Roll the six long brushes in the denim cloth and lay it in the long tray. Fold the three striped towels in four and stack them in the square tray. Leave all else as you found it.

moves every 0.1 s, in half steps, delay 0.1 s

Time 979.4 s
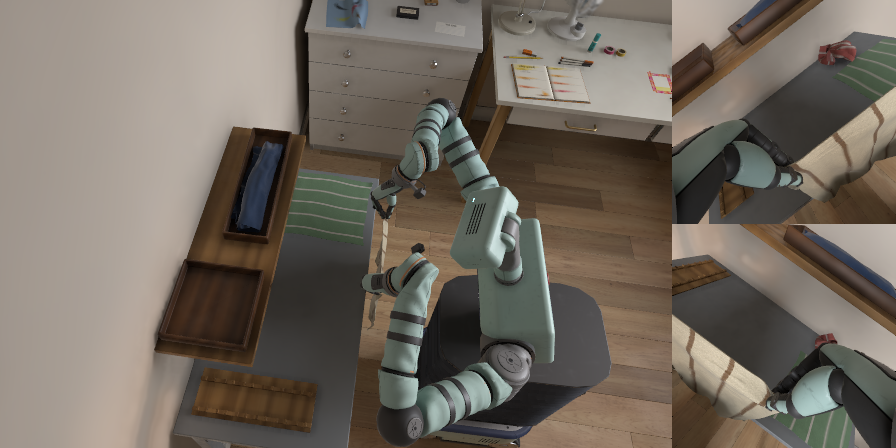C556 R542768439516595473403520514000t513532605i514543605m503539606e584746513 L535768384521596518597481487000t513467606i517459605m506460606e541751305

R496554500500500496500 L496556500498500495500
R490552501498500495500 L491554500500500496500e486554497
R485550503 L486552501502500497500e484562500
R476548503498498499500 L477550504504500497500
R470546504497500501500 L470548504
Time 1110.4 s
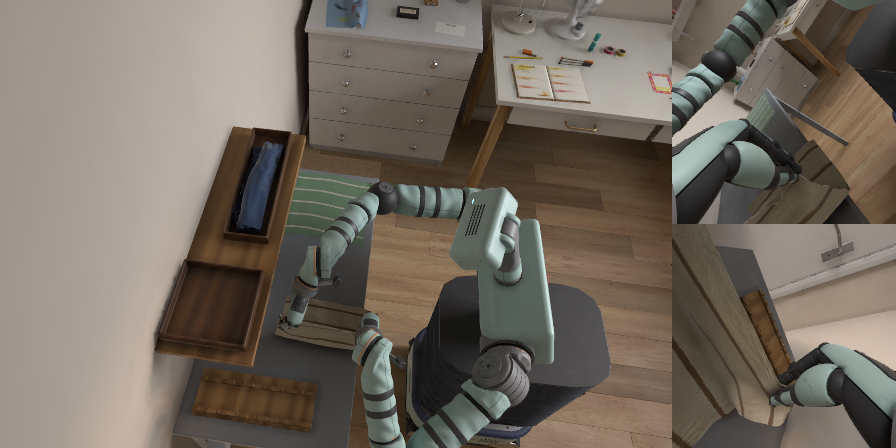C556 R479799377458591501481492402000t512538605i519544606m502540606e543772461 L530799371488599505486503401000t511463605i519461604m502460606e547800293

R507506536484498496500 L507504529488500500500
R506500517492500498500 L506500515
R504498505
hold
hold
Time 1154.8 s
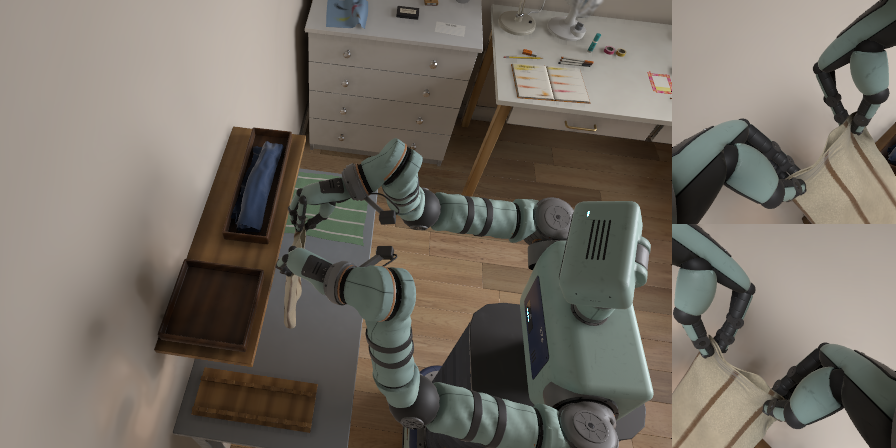C556 R490683374455586477412453497000t514527604i518537604m506538606e556720411 L487683352463586534584547473000t513476604i517463603m503464604e544722308

hold
hold
hold
hold
hold
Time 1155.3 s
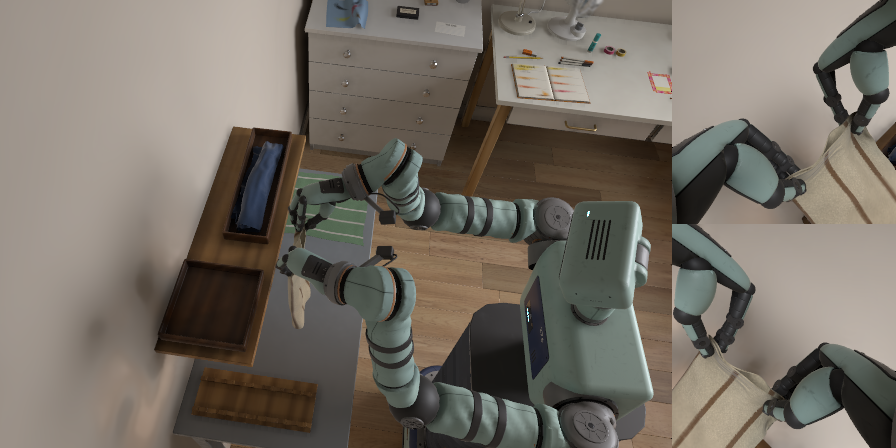C556 R490683374455586477412453497000t514527604i518537604m506538606e556720411 L487683352463586534584547473000t513476604i517463603m503464604e544722308

hold
hold
hold
hold
hold
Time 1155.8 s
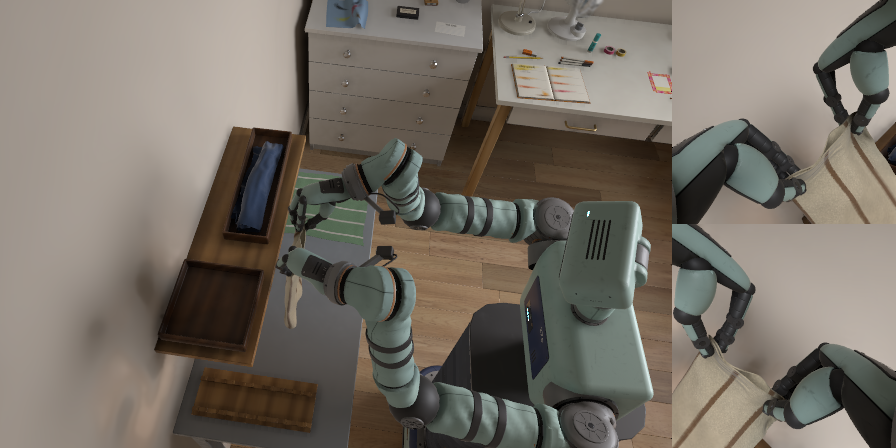C556 R490683374455586477412453497000t514527604i518537604m506538606e556720411 L487683352463586534584547473000t513476604i517463603m503464604e544722308

hold
hold
hold
R511508501 L511508501
R518520501499500497500 L518520501499500497500
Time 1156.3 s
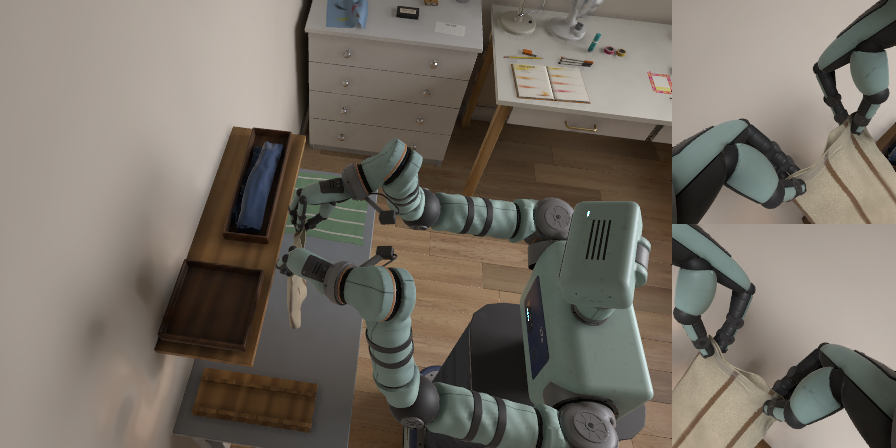C556 R490683374455586477412453497000t514527604i518537604m506538606e556720411 L487683352463586534584547473000t513476604i517463603m503464604e544722308

R526534503500500496500 L526532503498500495500
R532542504501500494500 L532542504498500495500
R537548504501500494500 L537550504498500495500t500492498i500504498
R537550502499500493500 L536550502497500494500t500491498i499505498e500548491
R537550504500500491500 L537550502497500494500t500489497i499506497m500502499e499542481
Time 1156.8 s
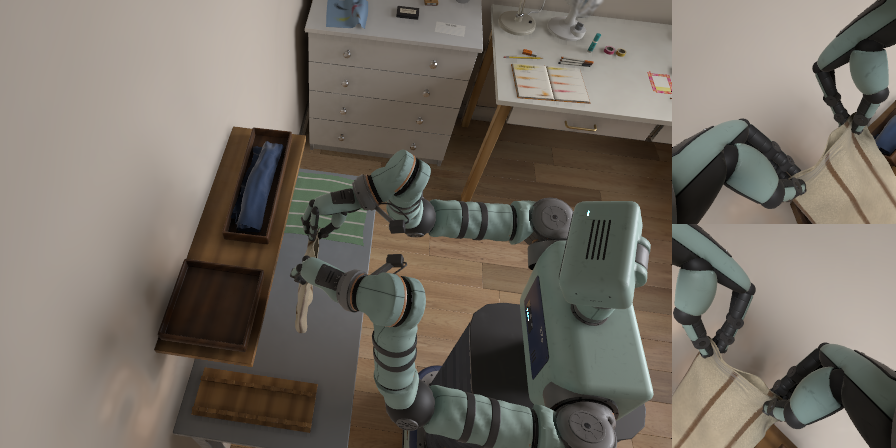C556 R497693375457588477410456497000t514527604i518537604m506538606e555731412 L494693353466588533586544473000t513476604i518464603m503464604e544733310

R537550502502500492500 L537550502497500494500t501487497e502542488
R537550502502500492500 L537550502498500492500t501486496i499508496m501503498e502542488
R537550504500498491500 L537552504498500492500t501484495e501536473
R536552506499498493500e508544518 L535552503498502492500e503538474
R537550504501500494500e511534543 L535550503498502492500e505538482
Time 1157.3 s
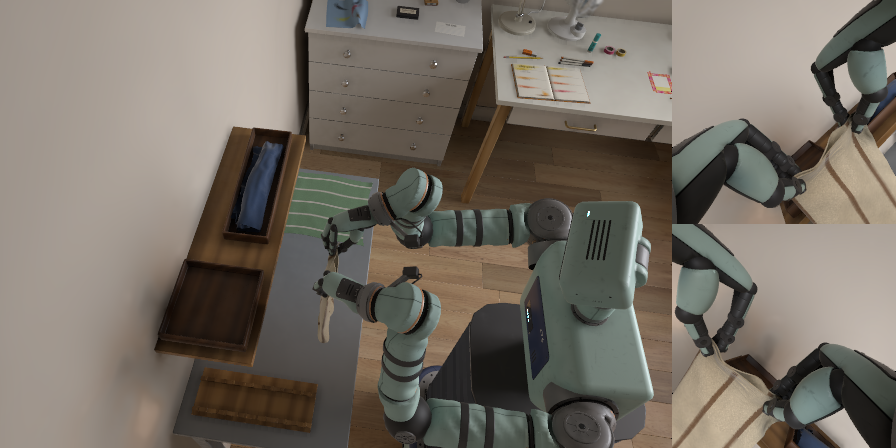C556 R506708376463590478408462496000t514527604i518537604m506538606e557744413 L504708354470590531588538472000t513476604i517464603m504464604e544744305

R538550505502500492500e512522564 L537550504m499504498e503530470
R538550505500500491500e515512572 L537550504498500495500e500518447
R537550504500500491500e518508574 L537552502498500492500e501514448
R535550503500500491500e521506569 L536552502498500492500
R535552503499498490500e520514550 L533550502496500491500e507522472
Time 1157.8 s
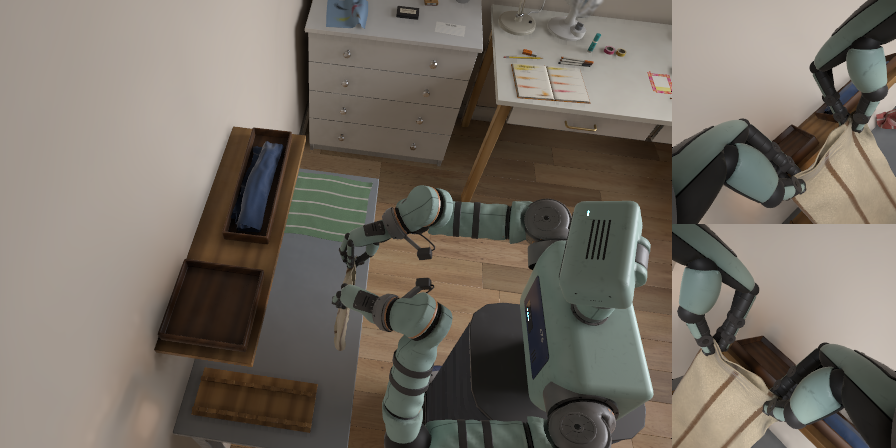C556 R516723377469592478406467497000t514527604i518537604m506538606e561750429 L513723355476592530590533471000t513476604i517463603m503465604e545751295

R532554504500498488500e518524533 L533552502497500489500e502510463
R530552503500500488500e518528521 L531552501498502487500e505514466
R531552501501500489500e517528519 L530554500497502489500e509522480
R531552501502500488500e518530517 L531552501497500489500e511528488
R530552503501500487500 L533552502497500489500t501487496i499507497m501502499e512530491
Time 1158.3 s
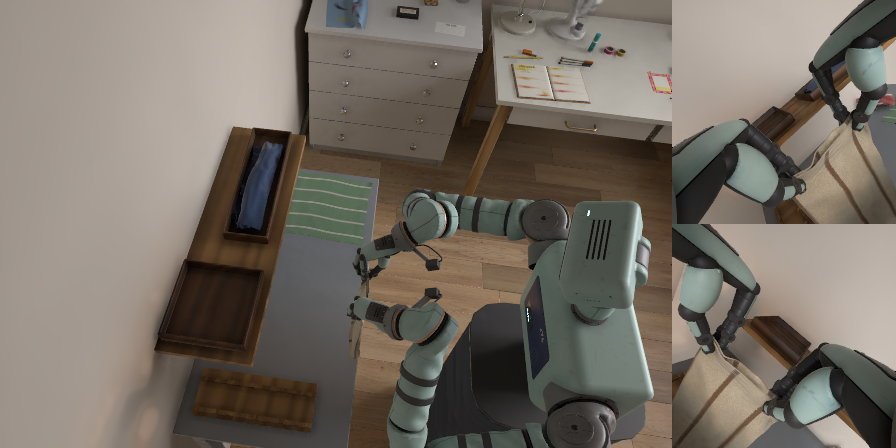C556 R525738378477595478403476496000t514527604i518537604m505538605e566756439 L522738356484595527592524470000t513476604i517463603m503465604e546756287

R532552504500500488500 L530552503497500489500t501485495i499508496m501502498e514530492
R533554502501500489500 L530554503495500488500t500490497i499505497m501501499e514534492
R529554502501500489500 L529554502495500488500t500493498i500503499m500500499
R526556503500500488500 L527556501496500491500t500491498i500504499m500501500
R520556502 L521558500497500494500t500493499i500504499
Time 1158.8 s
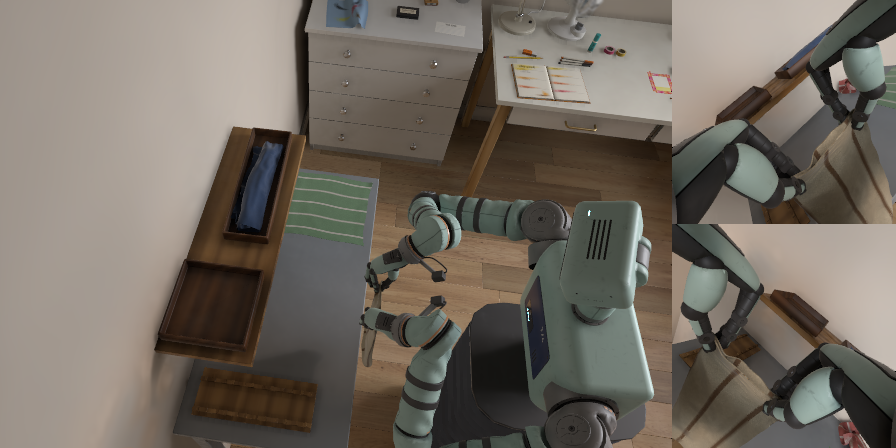C556 R533754379487597479401486496000t514527604i518537604m505538605e572765443 L530754357494597524594513470000t513476604i517463603m504464604e550764284

R515558502500498496500e536564488 L515558502498500495500e535560503
R509560500e542570482 L508560502t500493498m500501499e541564504
R503560502501500498500e545564484 L503560502e540558497
R489556503501500503500 L489554503501500503500
R474546506501500507500 L473546503502500505500
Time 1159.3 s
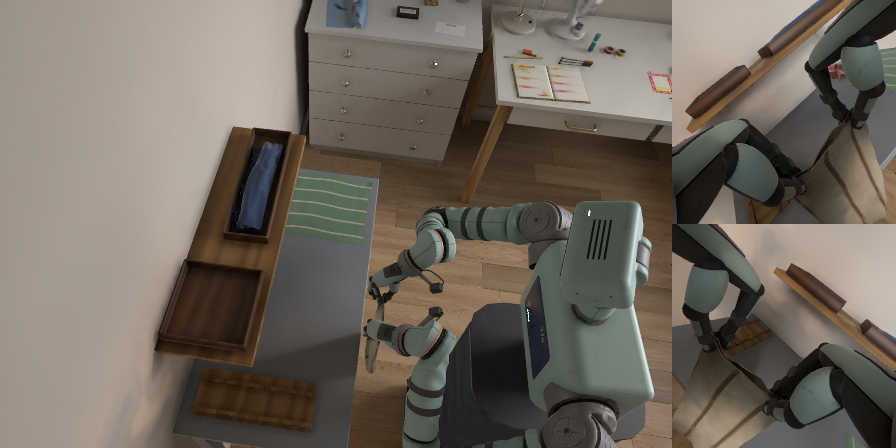C556 R536771379492597479401491496000t514527604i518537604m505538605e583781441 L533772358498597523595509470000t513477605i517464603m503464604e559779284

R457530508500500512500 L458532506503500511500t500491498
R445516508500500516500 L446516507505500516500t500490497i500504498m500502499
R442510509499500518500 L442510506506500517500t500488497i499505498
R443510507499500518500 L440510505505500519500t501486496i499506497m501503498
R443512507498500520500 L442510506505500519500t501485495i499507496
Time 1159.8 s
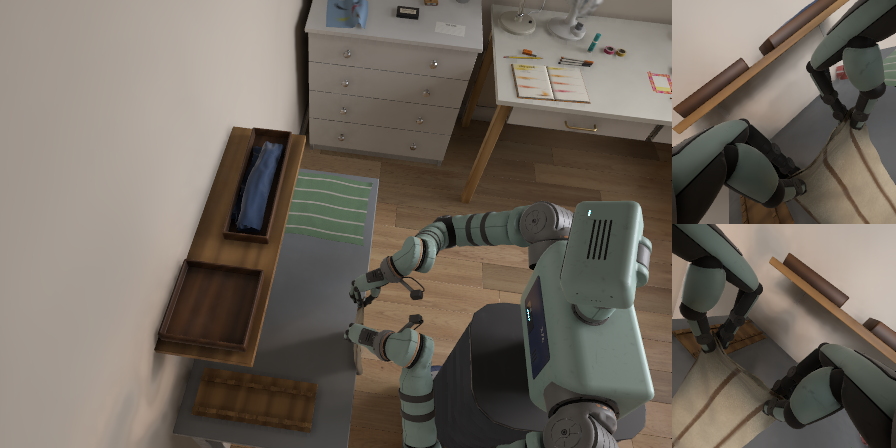C556 R523780382481596479402480496000t514527604i518537604m505538605e589787440 L520780360488596526593520470000t513477604i518464603m503464604e563784281

R448512508498500520500 L449510506506500517500t501484495i500509496m501503498
R459508507498502515500 L460508503506500515500
R472504505499502511500 L471504502504500509500
R487500502 L486500501502500505500
R498496499501500503500
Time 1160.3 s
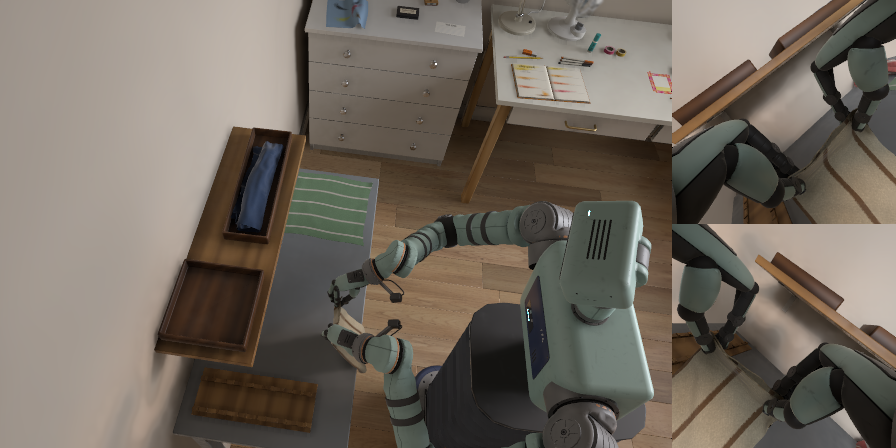C556 R510784383468592478406467496000t514527604i518537604m505538605e590788441 L507784361476592530590533471000t513476604i517464603m505464604e563783279

Lt500489497i500506497m499502499
Lt500493499i500503499m499501500
R502496501 Lt500493498
hold
hold
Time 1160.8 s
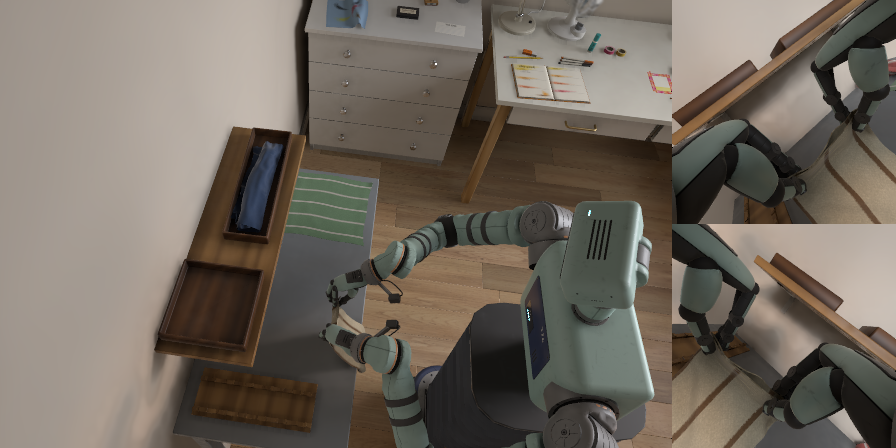C556 R509784383467592478406466496000t514527604i518537604m505538605e590788441 L506784361475592530589534471000t514476605i518464603m503464605e563783279

hold
hold
hold
hold
hold
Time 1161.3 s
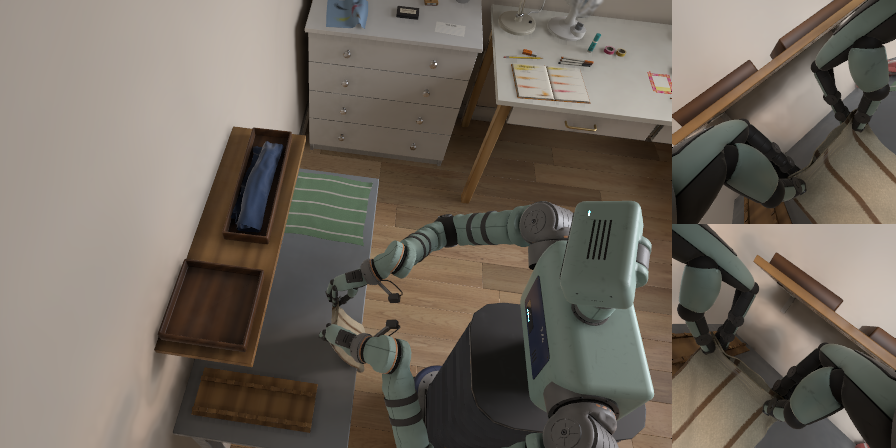C556 R509784383467592478406466496000t514527604i518537604m505538605e590788441 L506784361475592530589534471000t513476604i517463603m503464605e563783279

R495502502499500502500 L494504499501500503500
R486510501500500504500 L486510501502500505500
R480514503501500507500 L478514502503500506500t500492498i499504498
R477516504500500509500 L477516504503500506500t500490498i499505498
R477518504500500509500 L478518502502500508500t500493498i500503498
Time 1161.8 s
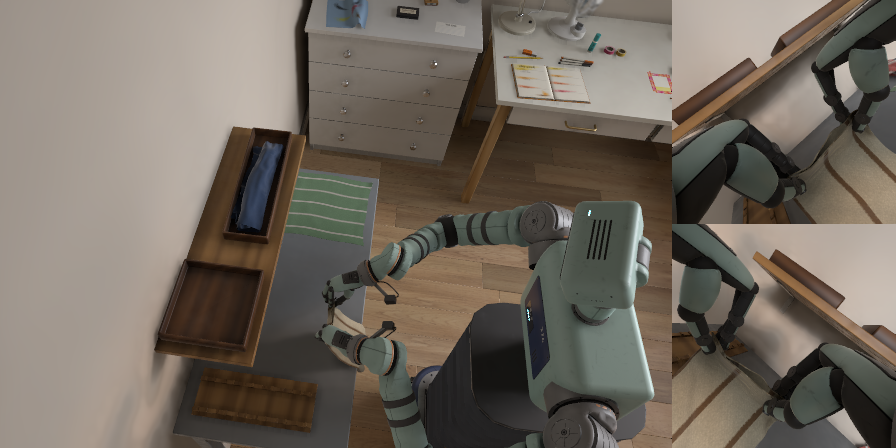C556 R506786384465591478407463496000t514527604i518537604m505538605e591788441 L503786362472591531588537472000t513476604i517464603m503464605e564783278

R478518502500500509500 L478520502502500508500t500491498i500504498
R480520503500500509500 L480520503502500508500t500493498i500504498
R480522503500498509500 L481520501502500508500
R483520502500498509500 L483520502502500508500
R487516502499500506500 L487516502503500506500
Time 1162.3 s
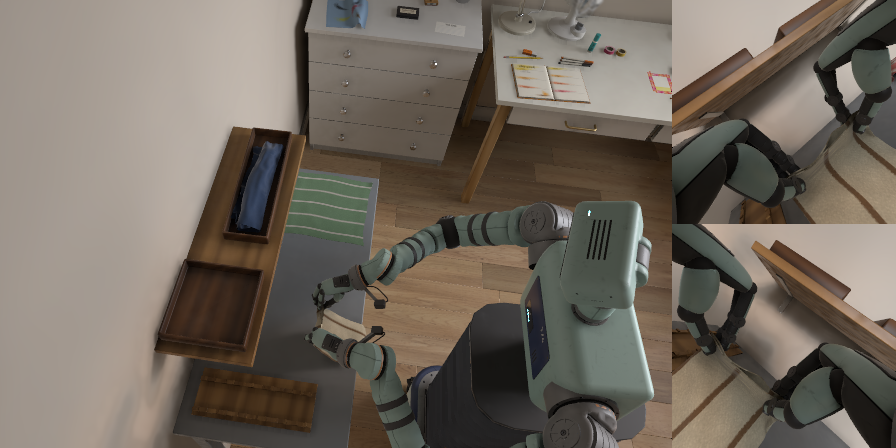C556 R499792385458588478410456496000t514527604i518537604m505538605e592789441 L496792363466588533586544472000t513476604i518463604m503464605e565785278

L496508500
L499500497501500503500
R503496499 L501496498
hold
hold
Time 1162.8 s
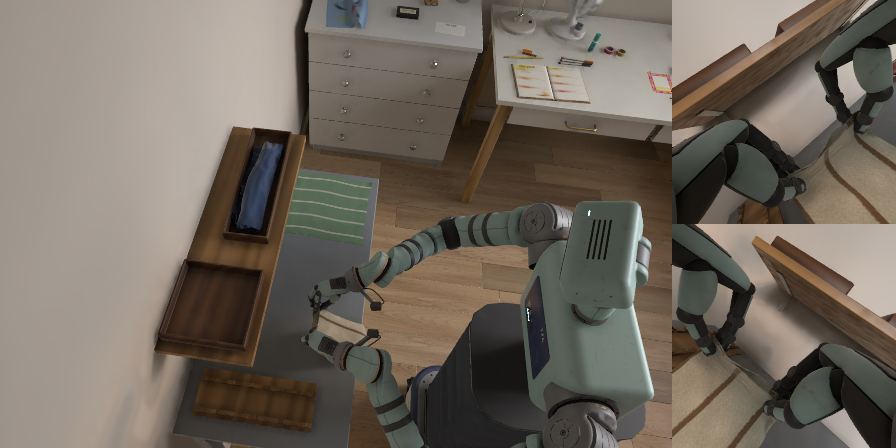C556 R497795385456587477412454496000t514527604i518537604m505538605e593790441 L494795363462586534584547473000t513476604i518463604m503464605e566785278

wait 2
R493496501501500503500 L496498500
R486498501 L486498501
R480500503499500502500 L480498503501500503500
R480498503499500502500 L478498502
R478498502501500503500 L478498502501500503500
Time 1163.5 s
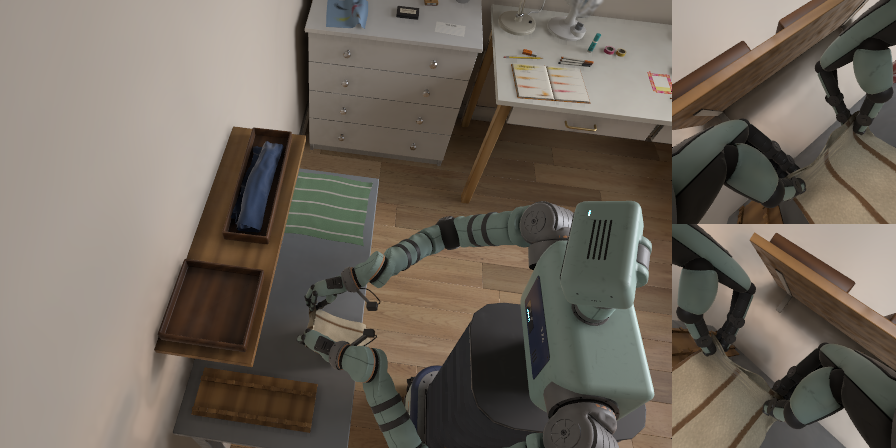C556 R494795385454586477412452496000t514527604i518537604m505538605e591789440 L491795363462586534584548473000t513476604i518463604m503464605e565785279

R478498502500500504500 L478498502501500503500
R482498504 L480498503501500503500
R485498503 L485498503501500503500
L493498501
R500496500 Le494492499
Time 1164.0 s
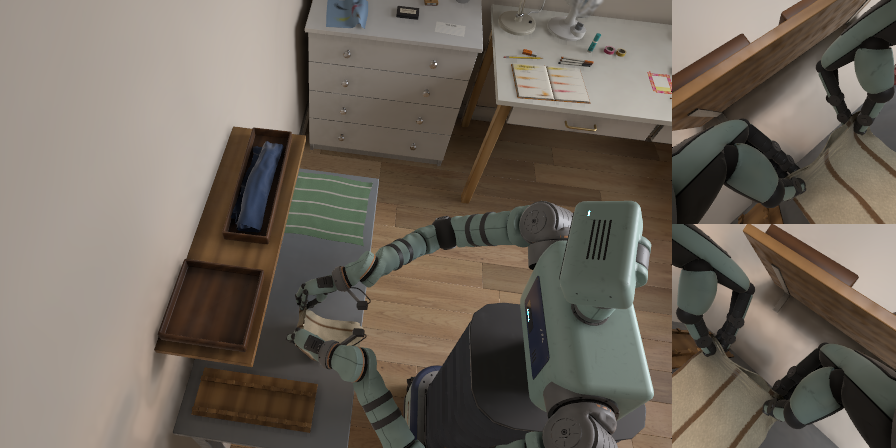C556 R488796386453585477413451496000t514527604i518537604m505538605e588787439 L485796364460585535583550473000t513476604i518463604m503464605e562783281

hold
hold
hold
hold
R510490499 L511488497499500497500
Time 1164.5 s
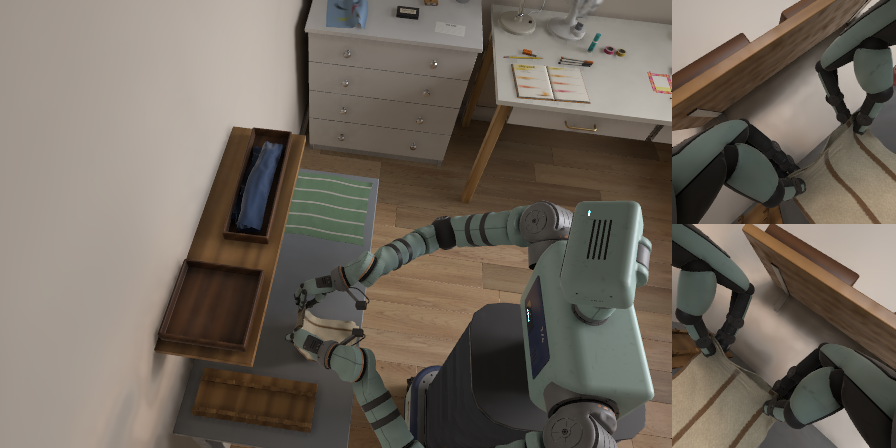C556 R488795386453585477413451496000t514527604i518537604m505538605e588787439 L485796364460585535583550473000t513476604i518463604m503464605e562782281

R523480496500500496500 L523480496498500495500
R532470495502500492500 L534470496497500494500
R541464493500500491500e498492512 L542464494498500492500
R545460493499500490500 L542462494497500489500
R544460495501500489500 L542462494497500489500t500492498i499505498
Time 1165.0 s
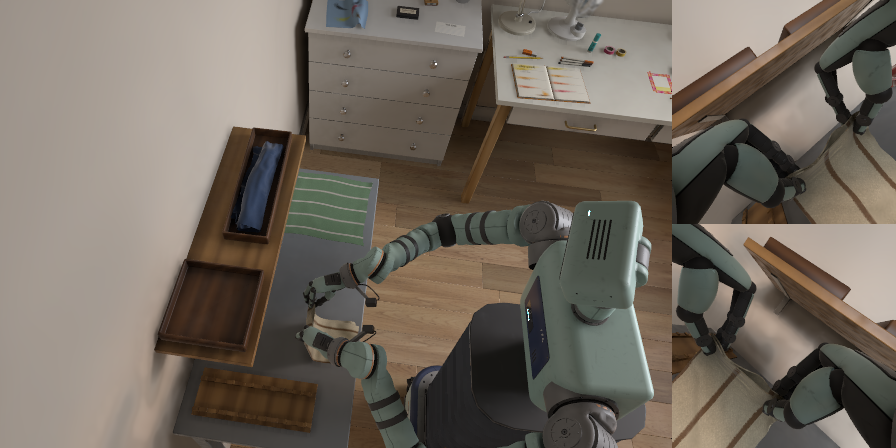C556 R496789385457588477410456497000t514527604i518537604m505538605e589787441 L493789363465588533585544473000t513476604i518463604m503464605e562782279

R542462494501500489500 L544462495496500491500t500493498i499504498
R542462494500500488500 L544462495496500491500
R542462494500500488500 L544462495497500489500t500492498i500504498
R542462494501500489500 L542462494497500489500t500492498e490488501
R542462494502500488500 L542462494495502488500t500490498i500504499
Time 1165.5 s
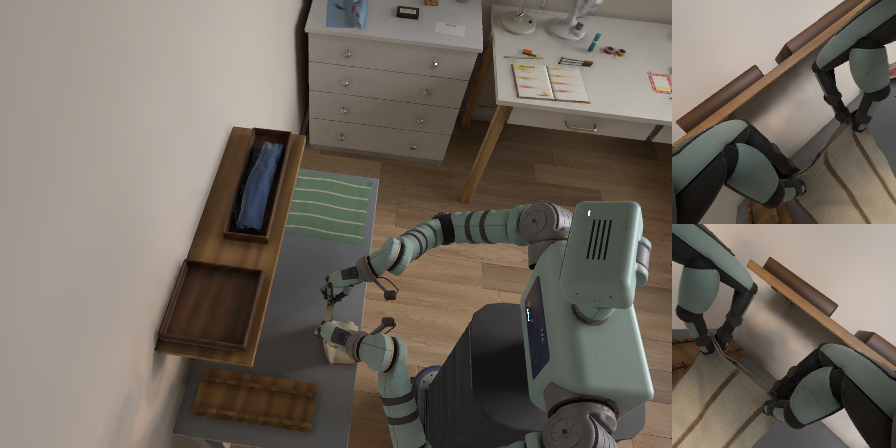C556 R507780384467592478406465497000t514527604i518537604m505538605e588786442 L504780362474592530589535472000t513477604i517464603m503464605e561781279

R542460494501500487500 L542460494496500486500t500491498
R542460494501500487500 L542460494496500486500t500490497m500502499
R542460494502500485500 L542460494495500488500t500493498i499503498m500501499
R542462494502500485500 L542462494495500488500t500492498i499504498
R545466493501500487500 L544466495496500486500t500493498
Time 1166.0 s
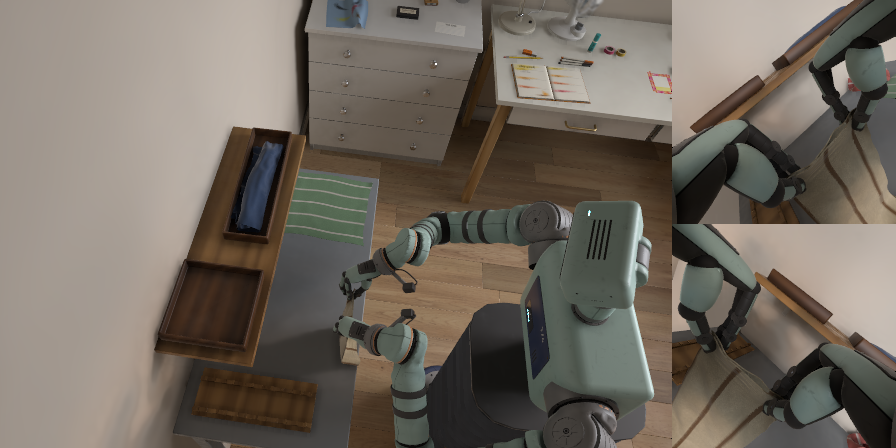C556 R520769382479596479402478496000t514527604i518537604m505538605e582781439 L517769360486595527593522470000t514475604i518462604m503464604e558777283

R548476492501500487500 L550476493496500486500
R551486494501500487500 L552488492494500485500
R552500492501500487500 L552502492493500487500
R547514494501500487500 L547514494495500488500t500491498i498505498m501502499
R531532494 L530532496t500489497i498506497
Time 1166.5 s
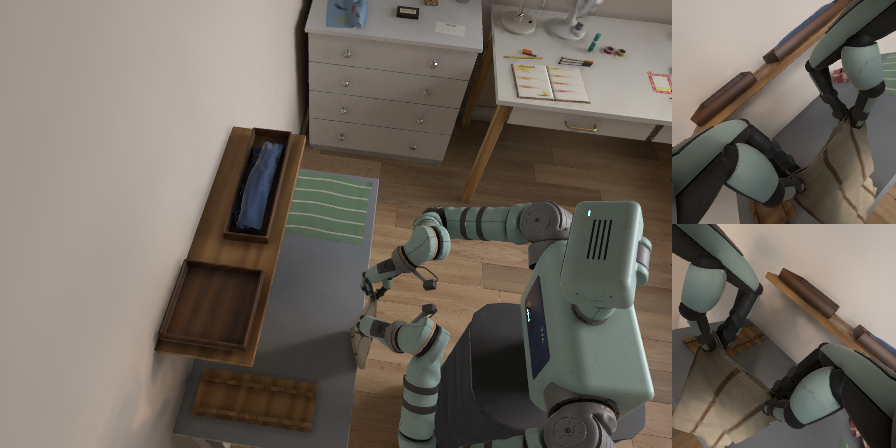C556 R532767380490597479401489497000t514527604i518537604m505538605e580778441 L529767358496597523595511470000t514475604i518463604m503464604e556775284

R511544497 L510544499t500491498
R487542502501498503500 L487542499503500504500t500493498i500504498m500501499
R468532505500498509500 L469532503504500509500
R456522505499500513500 L458520506502500513500i501505498
R452514508501500514500e515516494 L450512507504500514500t500491498i500506498m500502499
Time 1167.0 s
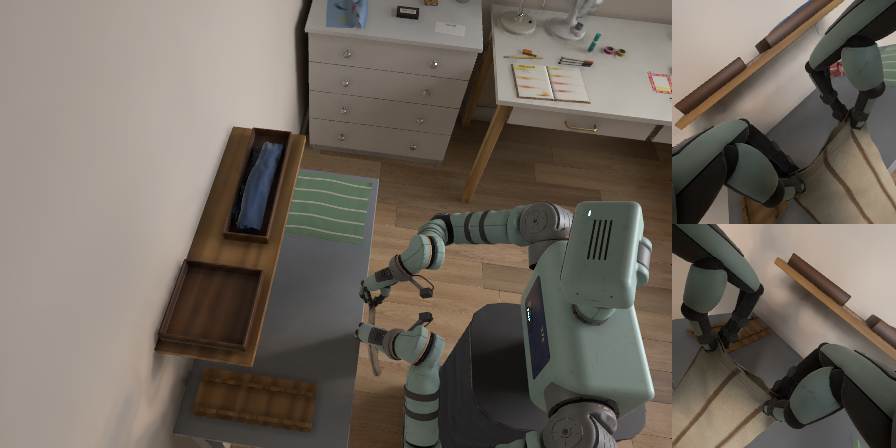C556 R530778380488597479401487496000t514527604i518537604m505538605e587785441 L527778359494597524594513470000t513475604i517462604m504463604e561782281

R450510509500500516500 L449512506506500515500t500489497i499507497m500503499
R450512507499500518500 L450512504505500516500t500488496i498508496m500503498
R452514508499500518500 L451512505505500516500t501486496m500504498
R452516508499500518500 L451514505506500517500t501484495i499509496
R453518506499500518500 L451518505505500519500
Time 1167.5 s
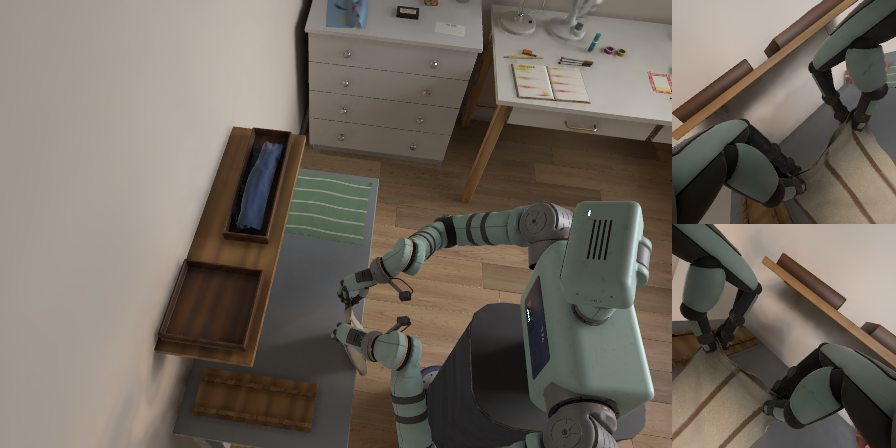C556 R516782383474594478404473496000t514527604i518537604m505538605e590788441 L513782361481594528592527471000t514476604i519464603m503465604e562782279

R453520506499500518500 L454522504505500519500
R455524507499500518500 L456524505506500515500
R458528506498500515500 L457528504504500514500
R459530507499500513500 L459530505504500514500
R462530506499500513500 L461530504505500512500
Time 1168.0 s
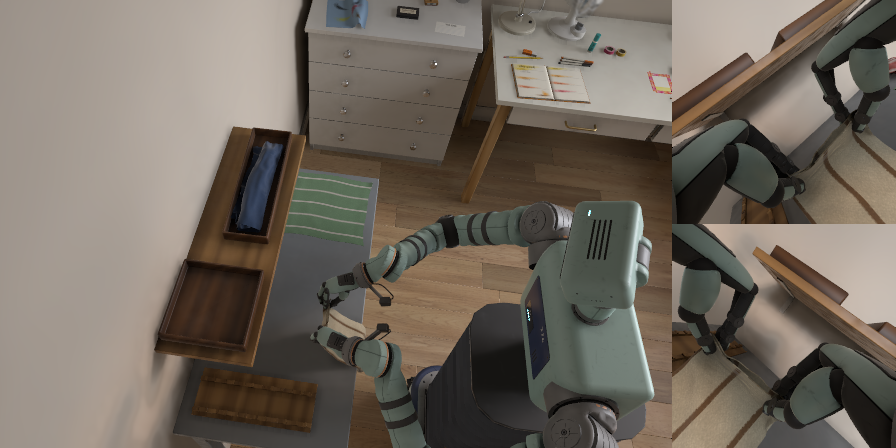C556 R502789384462590478409460496000t514527604i518537604m505538605e591789441 L499790362469590531587540472000t513475604i516463604m503465604e564783278

R468524505499500511500 L469524503504500509500
R477518504500500509500 L478516502502500508500
R490508501 L488508500502500505500t501487496i500508496m501502499
Lt501492498i500505498m501500500
Lt500494499i501504499
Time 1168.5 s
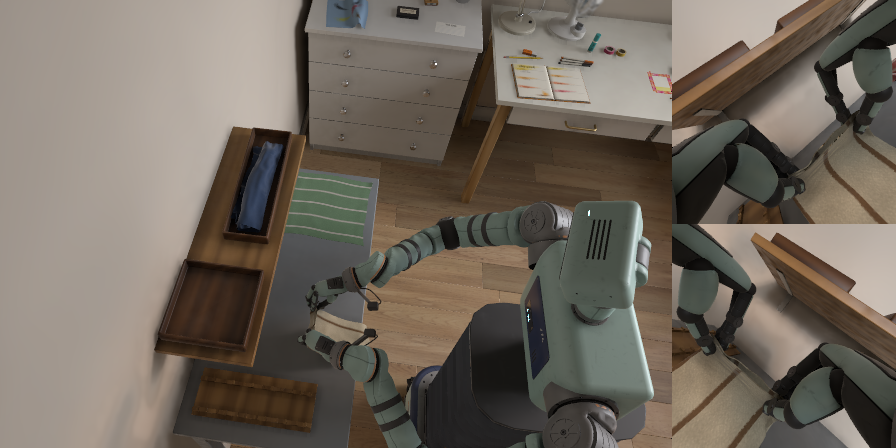C556 R496795385455587478412453496000t514527604i518537604m505538605e592790440 L493795363463587534584547473000t513475604i516463604m503465604e564784279

hold
hold
Lt500493498
hold
hold
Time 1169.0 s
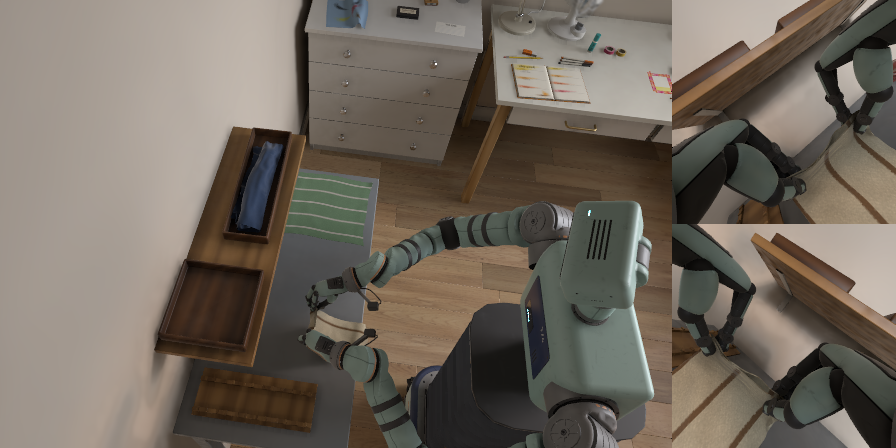C556 R496795385455587478412453496000t514527604i518537604m505538605e592790440 L493795363463587534584547473000t513476605i518463603m504464605e564784279

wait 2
R513498498499500502500 L513498498501500503500
R524500497500500504500 L524500497503500504500
R534502496499500506500 L534502496502500505500
R540504495499500506500 L541504495502500505500
R542506494501500507500 L544508495503500506500
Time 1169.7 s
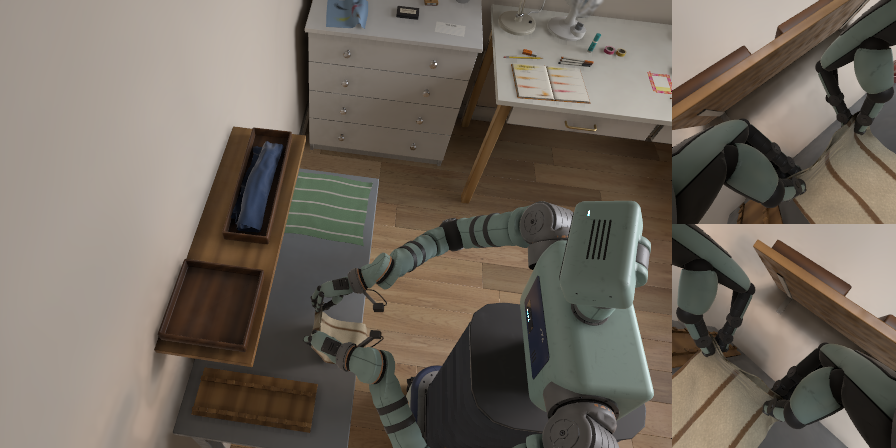C556 R500796385453585477413451496000t514527604i518537604m505538605e596792441 L497796363461585534583549473000t513476604i518464603m504464605e568787277

R542508494501500507500e536518506 L542510494502500508500
R541510495500500509500 L540510495502500508500
R541512495499500511500 L540512495502500508500e531520485
R540514495499500511500 L541514495503500511500e534518484
R540514495500500509500 L541516495503500511500e539520487
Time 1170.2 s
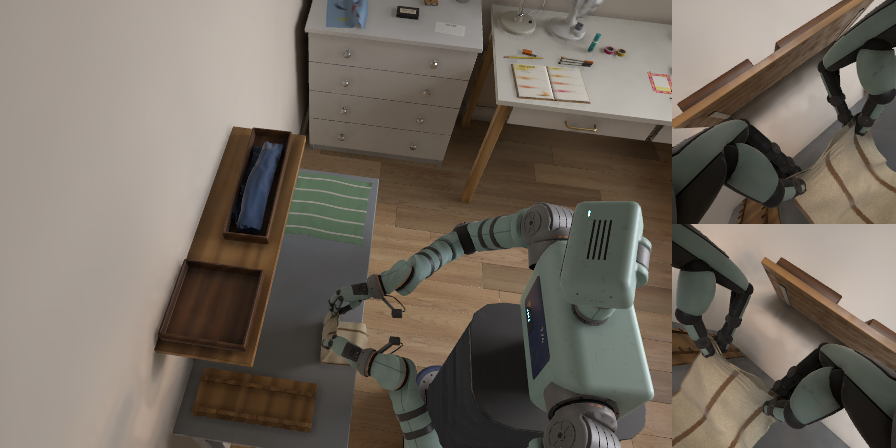C556 R511799384446581477417444497000t514527604i518537604m505538605e608798441 L508799361455581536579555475000t513476604i518464603m504464605e577794274

R540516495500500509500 L540518495504500509500e540522490
R537520495500500512500 L537520495504500509500e540522490
R534524496500500512500 L534522496503500511500e542520491
R534526496499500511500 L532524495503500511500e542518494
R534526496499500511500 L531526494503500511500e544518495
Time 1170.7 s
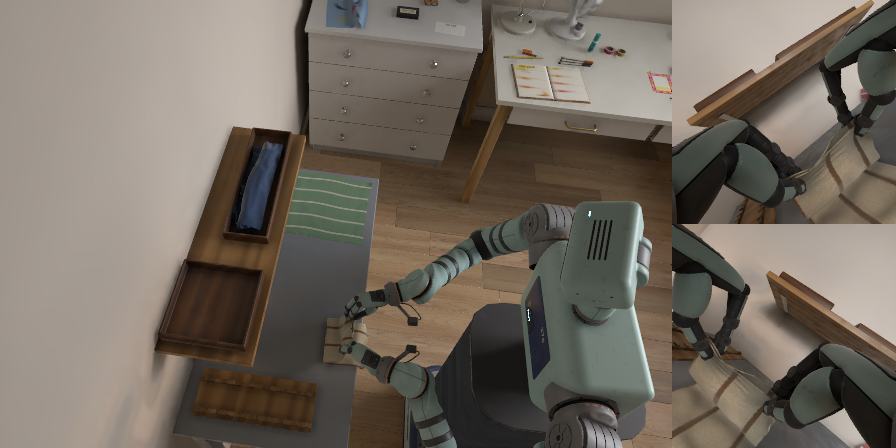C556 R520804382439575477423436497000t514527604i518537604m505538605e621803439 L518805360447575539574564477000t513476604i518464603m504464605e588800271

R530528496500500512500 L531528494503500511500
R528530495501500510500 L528530495502500508500
R525532496501500507500 L524532497502500508500
R520528497499500506500 L520528497
R514520499 L514520499501500503500
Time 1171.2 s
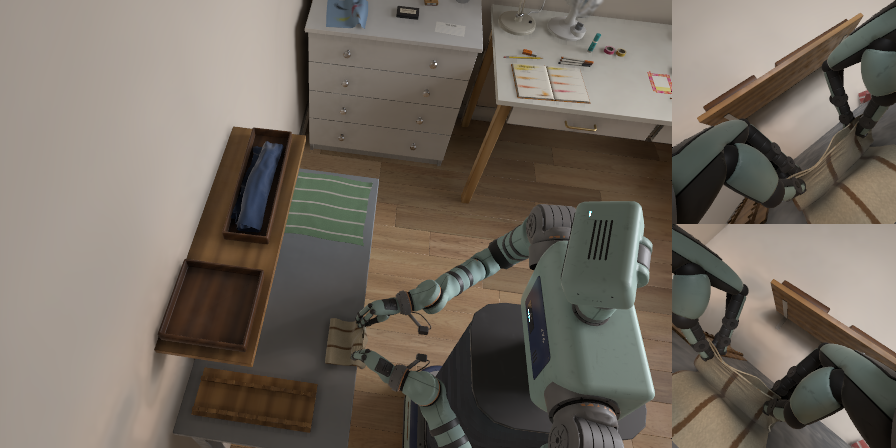C556 R528813381432570477429430497000t514527604i518537604m505538605e635807434 L525813359441569541567571479000t513476604i518464603m504464605e600804270

R509510500 L507510499501500503500
hold
hold
hold
hold
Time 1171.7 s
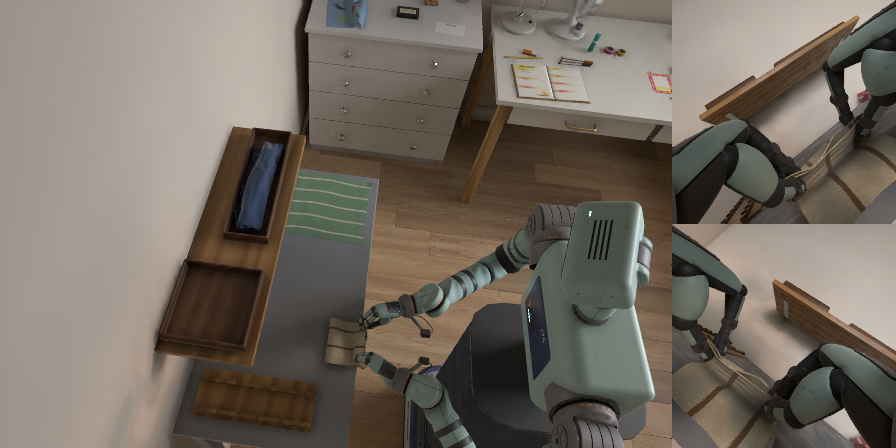C556 R530816381431568477430429497000t514527604i518537604m505538605e639807431 L527816359439568541566572479000t513476604i518464603m504464605e604805271

hold
R493488501499500497500 L496488500499500497500
R486476501501500494500 L486476501498500492500
R477466504501500489500 L478466502497500489500
R473462503501500487500 L473462503495500488500
R470462504501500487500e435480530 L470460504494500485500e442478502
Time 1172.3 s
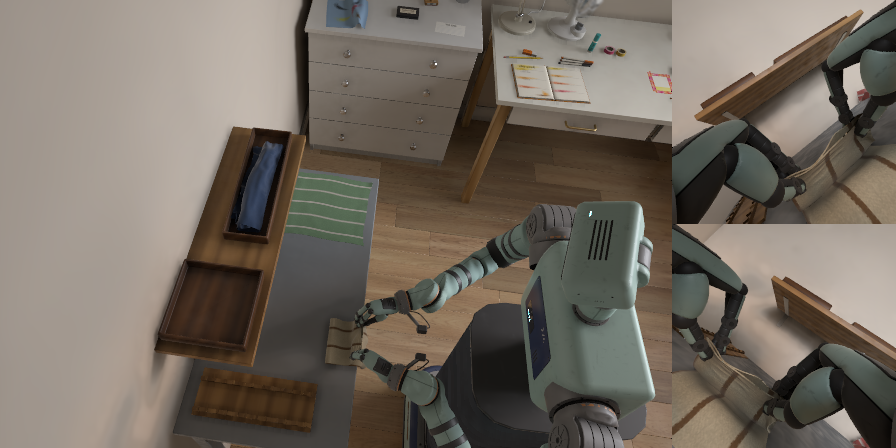C556 R525810382436573477425434497000t514527604i518537604m505538605e629805437 L522810360445573539571566477000t513476604i518464603m504464605e596803271

R468462505502500485500e433478527 L468462505494500485500e441474504
R463468505502500485500 L463468505496500486500e445476508
R461474504499500486500 L459474505496500486500
R458478506499500486500 L456478505496500486500
R455480507501500487500 L456480505496500486500
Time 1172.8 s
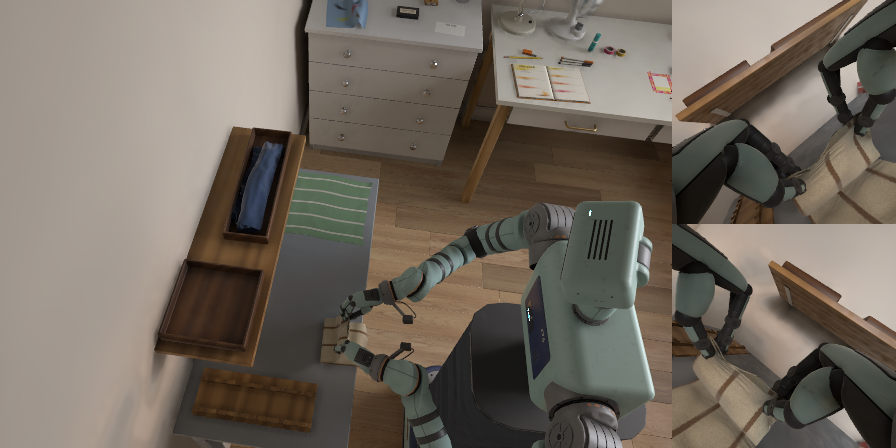C556 R516804383446581477417444497000t514527604i518537604m505538605e615801441 L513804361454581537579556475000t513476604i518464603m504464605e584798273

R453484506502500485500 L455484507496500486500
R454488504502500485500 L455488507495500488500
R455494507501500487500 L456494505495500488500t500492498i499503498
R455502507501500487500 L456502505496500486500t500493498e456466514
R458508506501500487500 L456508505496500486500
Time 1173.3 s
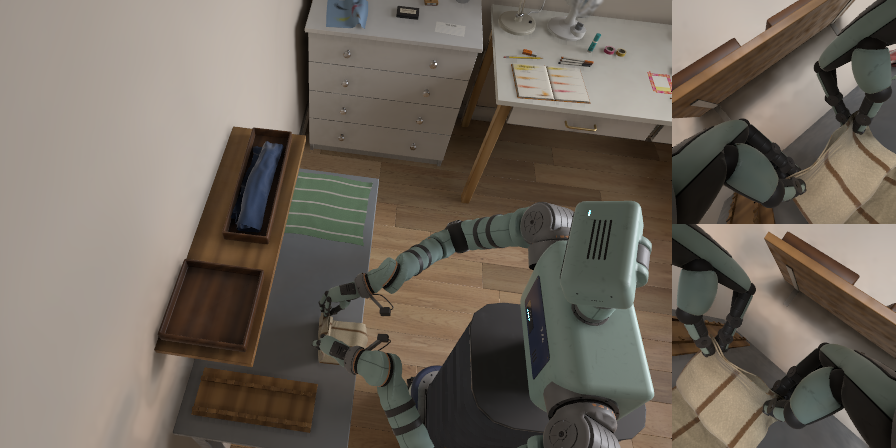C556 R503802385458588477410456497000t514527604i518537604m505538605e600794441 L500802363465588533585545473000t513476604i518464603m504464605e572791277

R458510506501500489500e455472498 L456510505495500488500t500491498i499504499
R458512506501500489500 L458512506497500489500t501489497i499504498m500502499
R458512506501500487500 L458514506497500489500t501487496i499506497m500503498
R459514505501500487500 L459516505495500488500t501486496i499508496
R459518505500500488500 L460518503495500488500t501485496i499509496
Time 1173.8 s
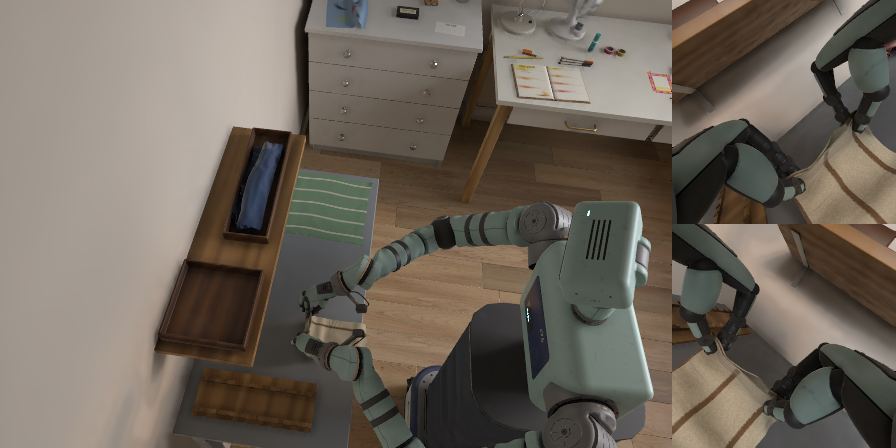C556 R491806386469592478405468496000t514527604i518537604m505538605e588787439 L488807365476592530590533471000t513475604i517463604m504464604e562783283

R461520504500500488500 L461520504495500488500t501484495i499510495m500503498
R465522506502500488500 L465522506495500488500
R470520504501500489500 L472520505497500489500
R478514502500500491500 L480514503498500492500
R490504501 L489504499
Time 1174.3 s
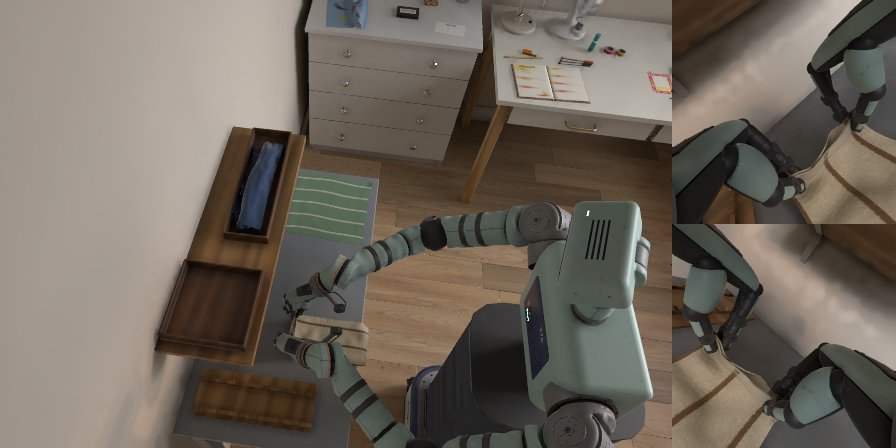C556 R481813388480595478402478496000t514527604i518537604m505538605e579781434 L478813366486596526593521470000t513475604i518463604m503464604e556776291

Lt501489497i499506497m501502499
L503496499t500494498i499504498m501500500
hold
hold
hold
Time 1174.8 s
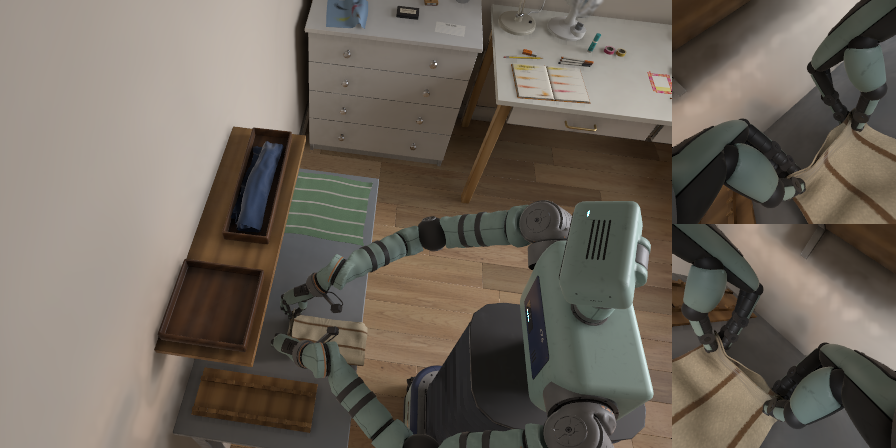C556 R480814388481596478402479496000t514527604i518537604m505538605e577780433 L477814366487596526593521470000t513476604i518463604m504464605e555774293

hold
R510486499500500504500 L510486499501500503500
R517474498501500507500 L518476496503500506500
R524466497500500512500 L523466495505500512500
R528462495499500513500 L528460495504500514500
R532460495499500513500 L532460495504500514500t500492498e511510472
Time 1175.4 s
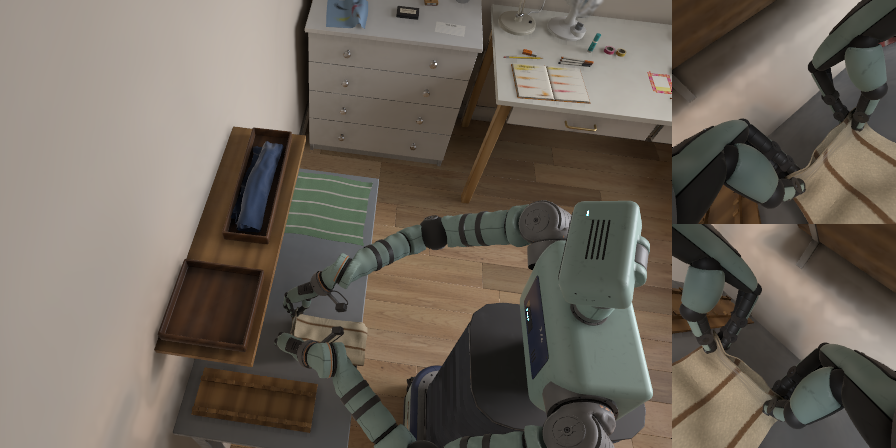C556 R483810388476595479403474496000t514527604i518537604m505538605e580782436 L480810366483594528592526471000t513476604i517463604m504464605e557777289

R537462495499500513500 L536464493504500514500t501491498i499505498m500502499
R540468495499500513500 L540468495505500512500t501489497i499506497
R542472494498500512500 L542472494505500512500t501488496i499508496m500503498
R544476495499500513500 L545476493504500514500t501486496i499509496
R547480494499500513500 L545480493504500514500t501485495i499510495m500504498
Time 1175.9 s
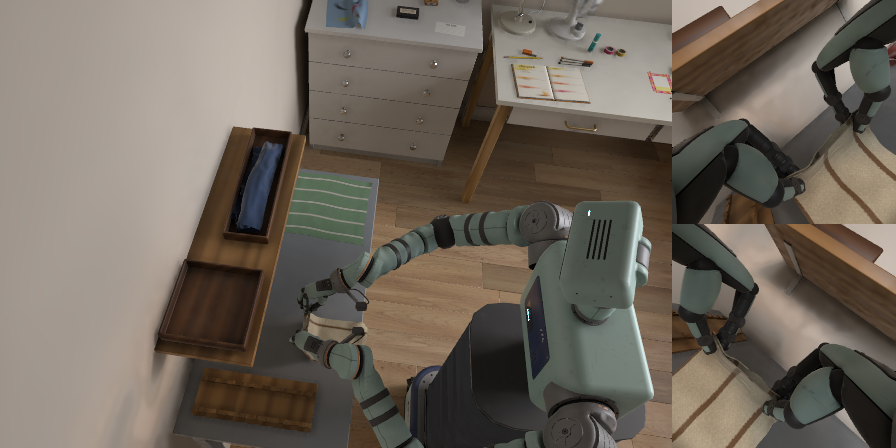C556 R492801386464591478407462497000t514527604i518537604m505538605e588787440 L489801364471590531588538472000t513475604i517463604m504464604e562782281

R548486492499498513500e536520513 L548486492504500514500
R550490493498498515500e540522511 L550492493504500514500
R550496493498500515500e545526505 L550496493504502514500
R550500493499500513500 L550500493504502514500
R550506493499500513500 L550506493504500514500
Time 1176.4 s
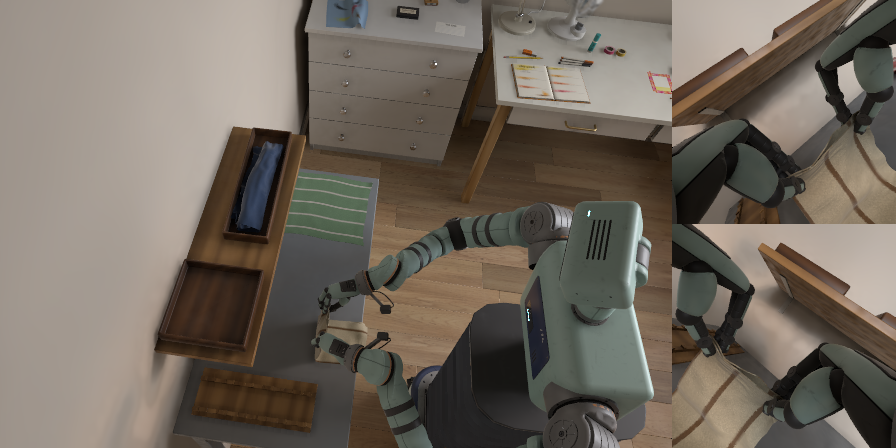C556 R505798385452585477413450497000t514527604i518537604m505538605e600794442 L502798363460585535582550473000t513475604i518463604m503465604e571790276

R548510492499500513500 L548510492505500512500
R547516494499500513500 L547514494505500512500t501487496i498508496m501502498e541524484
R545520493499500513500 L545518493505500512500t501489497i498507497m501501499
R542524494499500513500 L542524494505500512500t500494499i499504499m501500500
R540526495499500513500 L540528495502500513500
